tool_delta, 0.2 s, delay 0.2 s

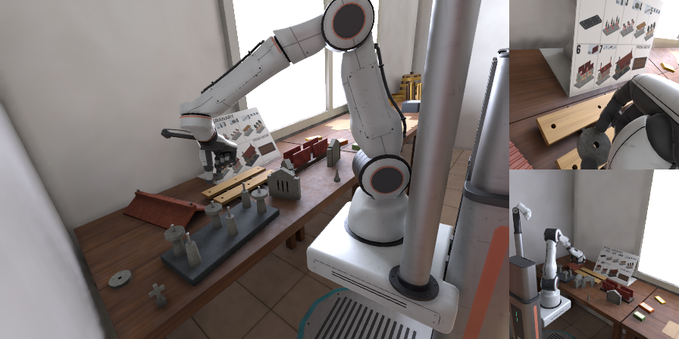R -185 348 810, -8 100 4, 22 -2 98, 25, tips 24 35 154, 24 98 156, 9 64 89, -14 61 79, -31 60 72. Base. Camera 1255, -5 38 92, 99 13 0

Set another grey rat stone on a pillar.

R417462467501499497485t501519494i503482493m500500500r500500500l501500500 B500500500
